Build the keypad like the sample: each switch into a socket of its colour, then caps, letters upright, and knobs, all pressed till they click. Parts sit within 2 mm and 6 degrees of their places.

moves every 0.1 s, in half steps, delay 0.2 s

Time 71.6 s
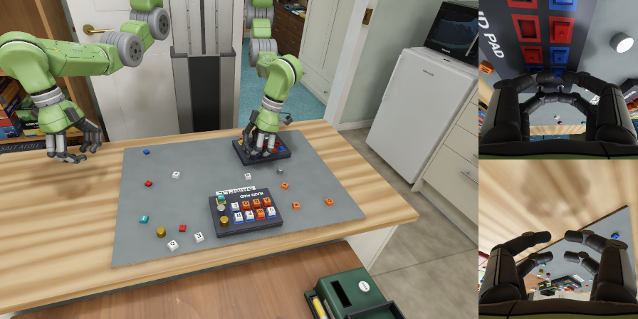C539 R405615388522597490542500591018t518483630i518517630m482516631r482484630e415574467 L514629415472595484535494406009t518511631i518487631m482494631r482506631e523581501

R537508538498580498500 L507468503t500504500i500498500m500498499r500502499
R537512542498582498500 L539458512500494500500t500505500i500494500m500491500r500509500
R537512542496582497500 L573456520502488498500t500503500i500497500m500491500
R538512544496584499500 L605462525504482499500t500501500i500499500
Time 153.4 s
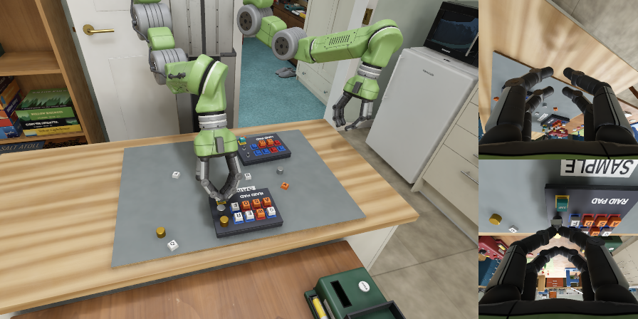C539 R496614364513590458596500529001t518491646i518507647m482506646r482495646e450580454 L587611432483597484569500428014t518515647i518485647m482485647r482515647e545570495

R562492612t500516492i500477487r500521488
R560496611500498500500
R559500607m500480489
R556504601502498500500
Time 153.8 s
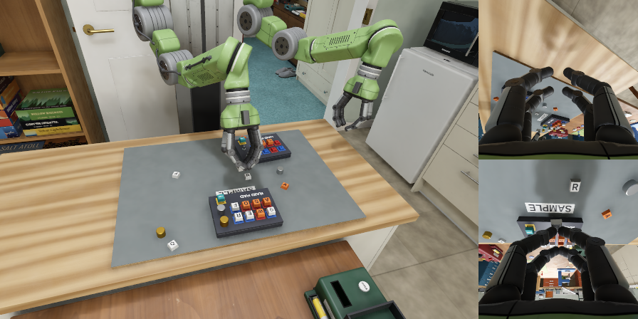C539 R509612387513590458595500531000t518491646i518508647m482506645r482495646e453585467 L587611432483597484569500428014t518515647i518485647m482485647r482515647e545570495

R550506589502498500500
R544508580
R536510566t500513494i500480490m500483491r500518491
R528514554t500509496i500487494m500489495r500511495
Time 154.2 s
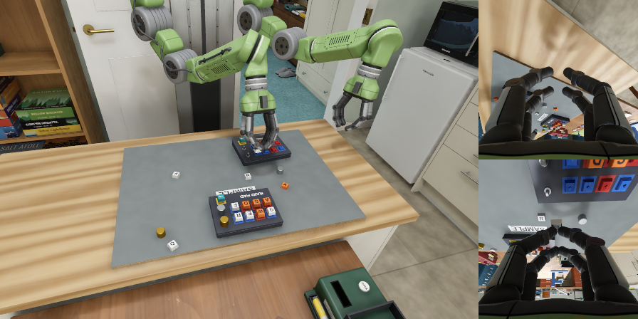C539 R521613407513590458595501532000t518491646i518508647m482506645r482495646e455587476 L587611432483597484569500428014t518515647i518485647m482485647r482515647e545570495

R519518540t500507497i500489495m500492496r500509496
R513518527500498498500
R506514513
R499510504m500491496
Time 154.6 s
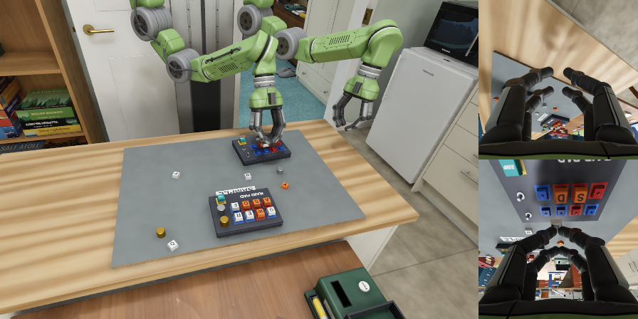C539 R526617416514590458595500532001t518491646i518508647m482507646r482495646e456588480 L587611432483597484569500428014t518515647i518485647m482485647r482515647e545570495

hold
R498500502
hold
hold
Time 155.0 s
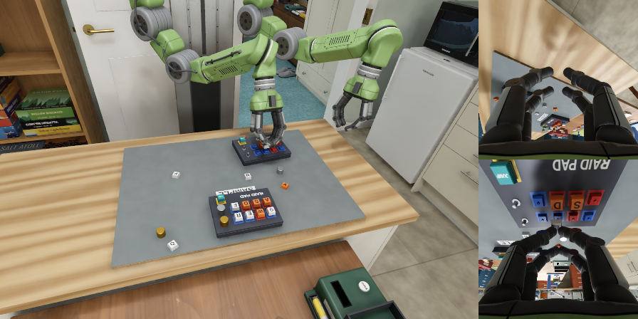C539 R526619416514590458595500532001t518491646i518508647m482507646r482495646e455589480 L587611432483597484569500428014t518515647i518485647m482485647r482515647e545570495

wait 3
R500504500500502500500
R502508502498504498500
R500508502498504498500
R498508502
R498506502
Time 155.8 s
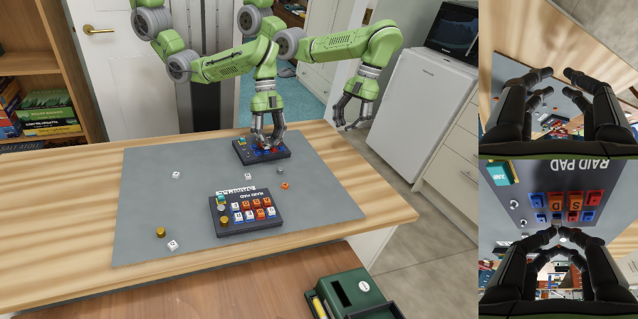C539 R527620416514589458595499531001t518491646i518508647m482507646r482495646e455589481 L587611432483597484569500428014t518515647i518485647m482485647r482515647e545570495

R498506502
hold
hold
hold
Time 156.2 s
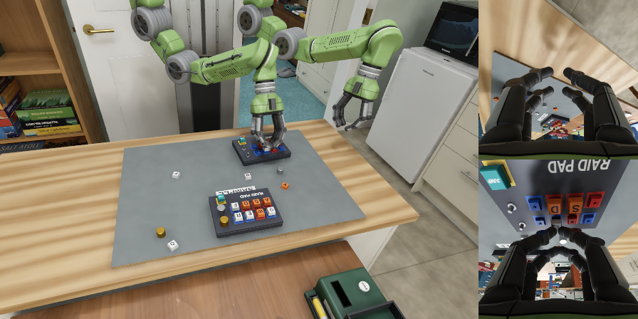C539 R527622416514589458595499530001t518491646i518508647m482507646r482495646e455589481 L587611432483597484569500428014t518515647i518485647m482485647r482515647e545570495

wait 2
R495506503t500509496i500486493m500488494r500513494
R493514505t500510496i500485493m500487494
R491522506t500511495i500483492m500485493r500515492
R488528508t500513493i500480489m500482491r500518490
